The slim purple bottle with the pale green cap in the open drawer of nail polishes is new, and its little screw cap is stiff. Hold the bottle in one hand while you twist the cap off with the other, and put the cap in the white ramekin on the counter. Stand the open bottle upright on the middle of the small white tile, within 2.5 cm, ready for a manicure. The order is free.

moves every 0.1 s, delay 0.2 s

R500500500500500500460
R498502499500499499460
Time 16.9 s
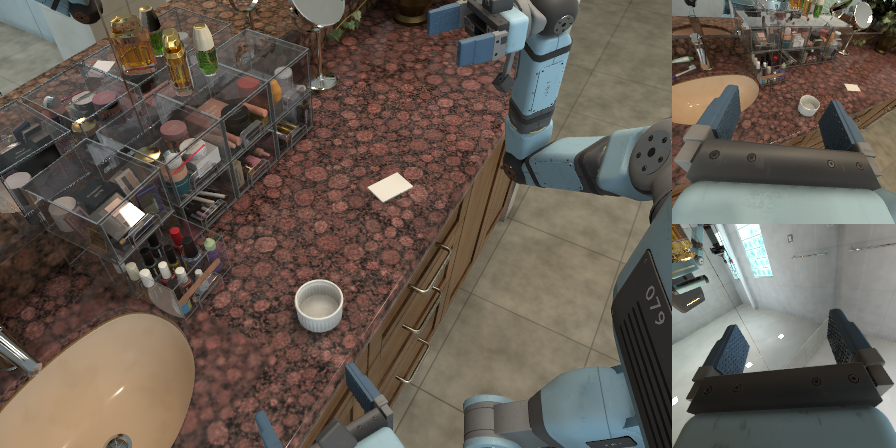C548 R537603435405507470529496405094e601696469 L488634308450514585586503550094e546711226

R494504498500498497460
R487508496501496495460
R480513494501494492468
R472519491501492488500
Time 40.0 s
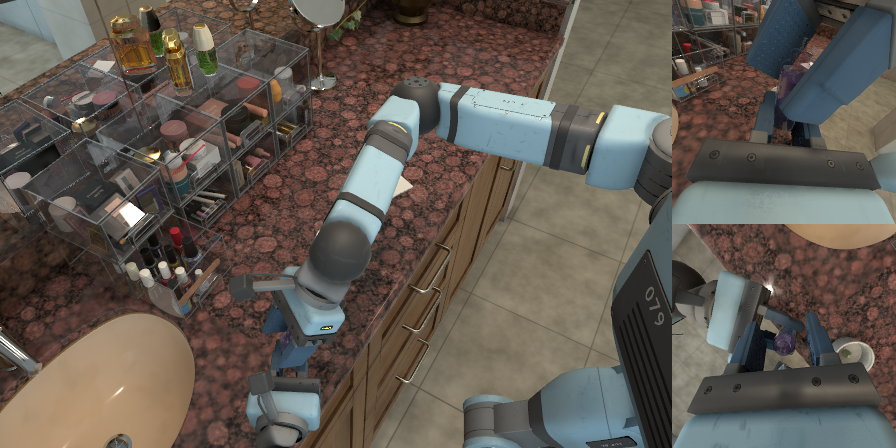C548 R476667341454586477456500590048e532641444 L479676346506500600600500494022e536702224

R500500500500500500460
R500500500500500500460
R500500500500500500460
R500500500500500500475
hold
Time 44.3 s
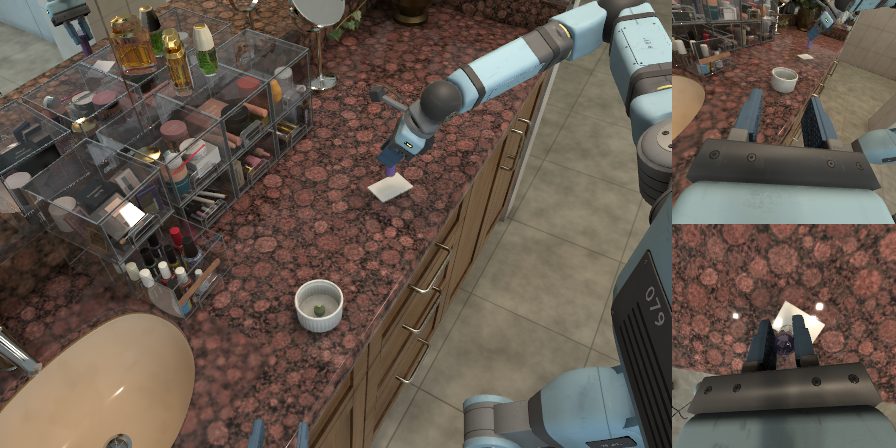C548 R522687463451586515530500595022e635626495 L477675316507500600600500493048e545701205

R501511501
R501507500
R500505500
R500503500
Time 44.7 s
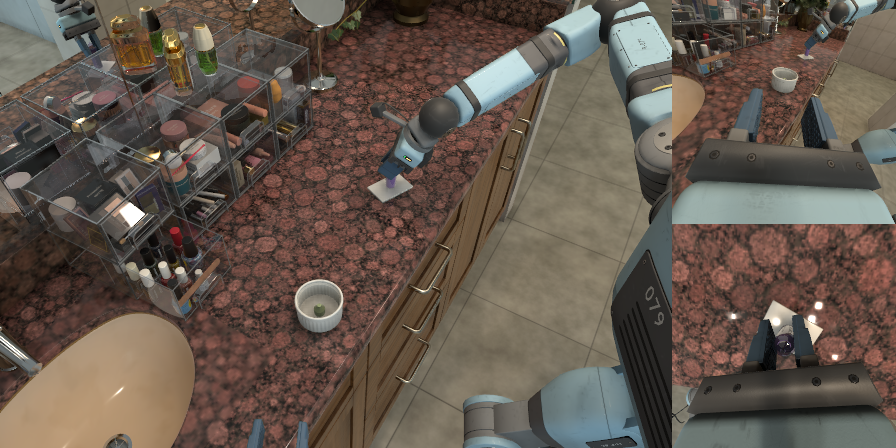C548 R523697465451586516530500595022e634627495 L477675317507500600600500493048e545701205

hold
hold
R500501500
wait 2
L500500500
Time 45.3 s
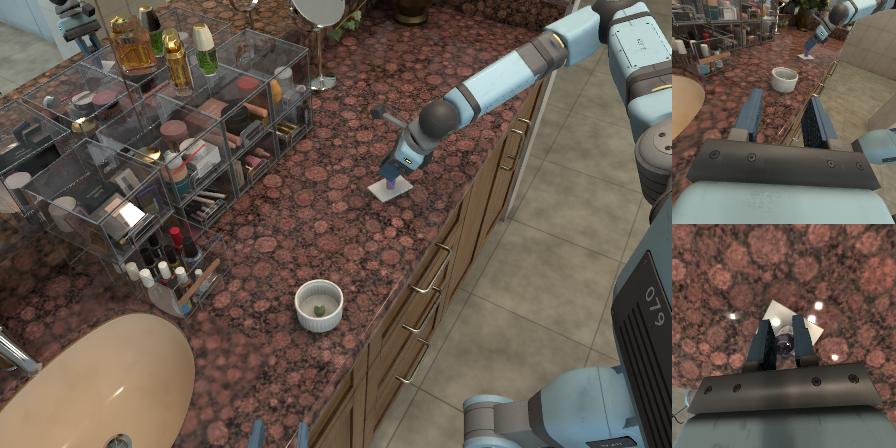C548 R523698465451586516530500595022e633627495 L477675316507500600600500493048e545701205

R500500500
hold
hold
hold
R500500500500500500530
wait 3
R501499500
R503496499
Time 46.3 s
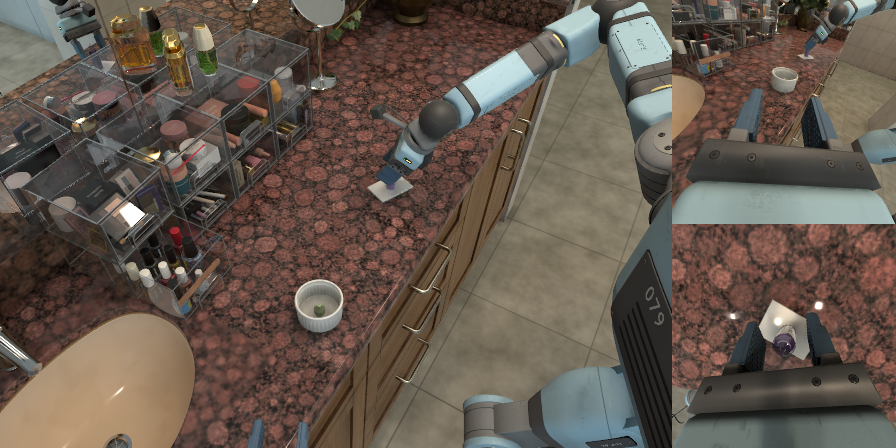C548 R523698465451586515530500595052e633627495 L477675316507500600600500493048e545701205

R506490498
R512479496
R518468495
R520458494
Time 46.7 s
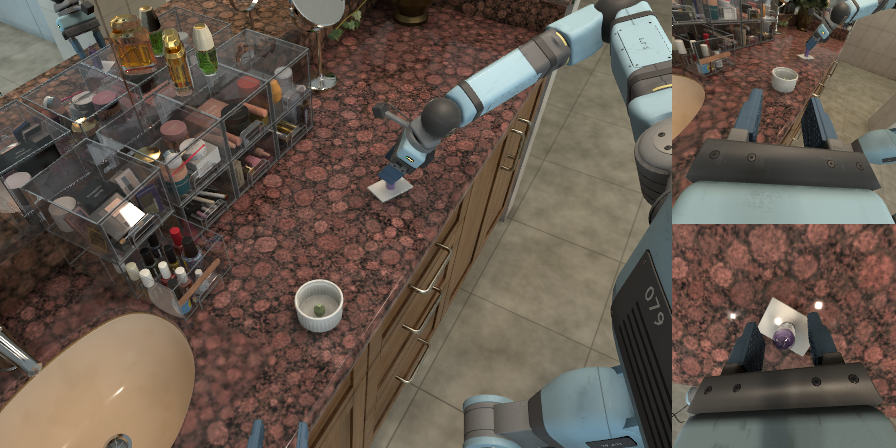C548 R525696464451586516530500595052e635626495 L477675316507500600600500493048e545701205

R520454493
R517457495
R512464496
R508475497e512500497
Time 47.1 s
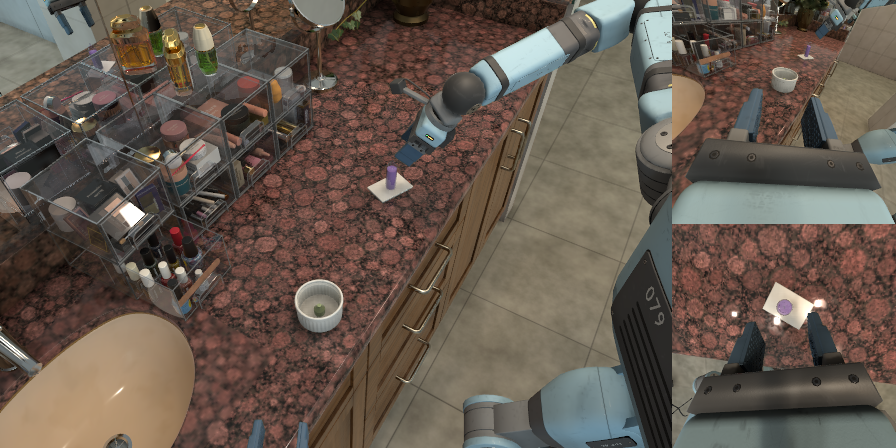C548 R533679461451586516530500595052e647620492 L477675316507500600600500493048e545701205

R504485499
R502494500
hold
hold
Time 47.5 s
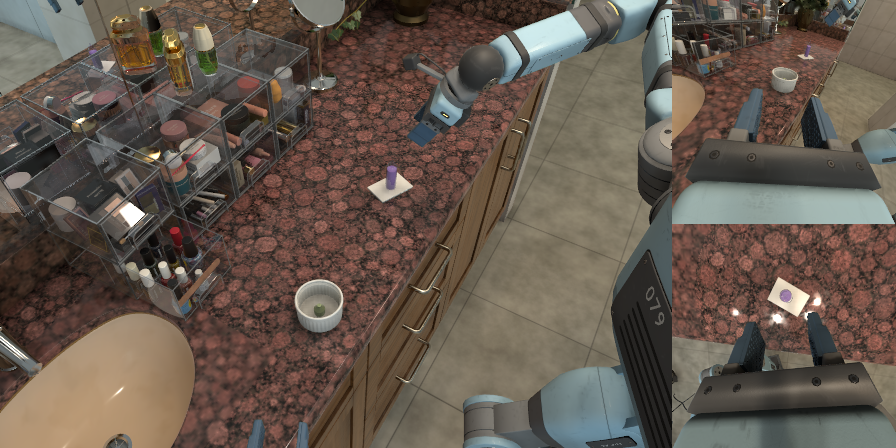C548 R537666460451586516530500595052e652619490 L477675316507500600600500493048e545701205

hold
hold
hold
hold
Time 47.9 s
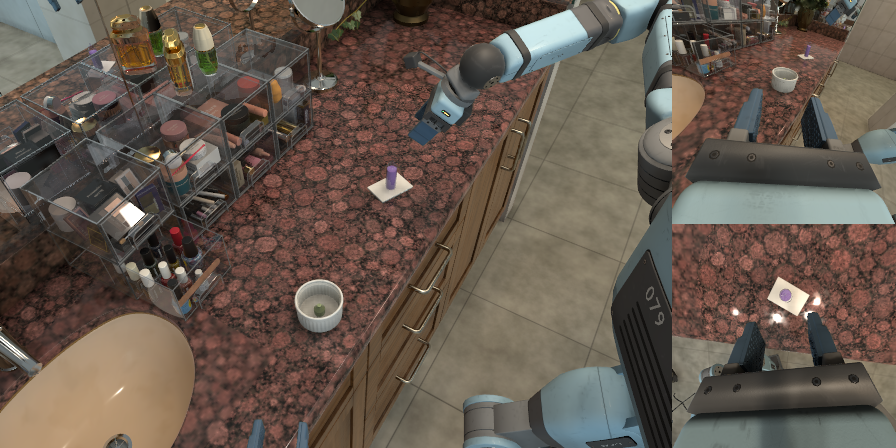C548 R537666460451586516530500595052e653619490 L477675316507500600600500493048e545701205

hold
hold
hold
hold
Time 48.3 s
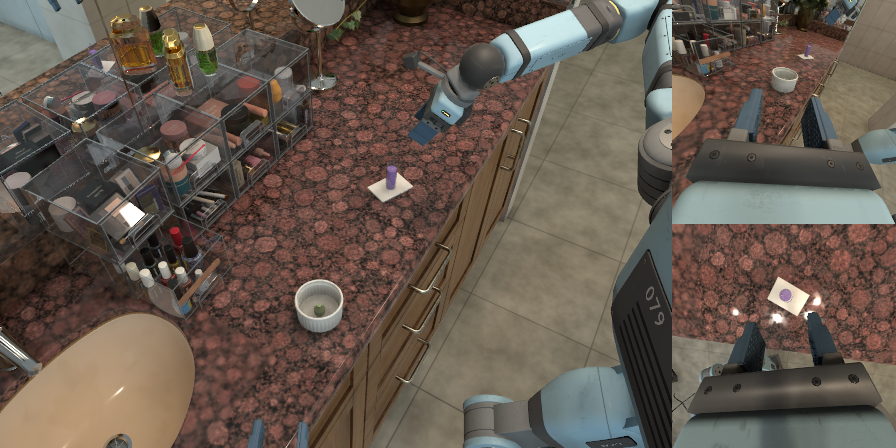C548 R537666460451586516530500595052e653619490 L477675316507500600600500493048e545701205

done
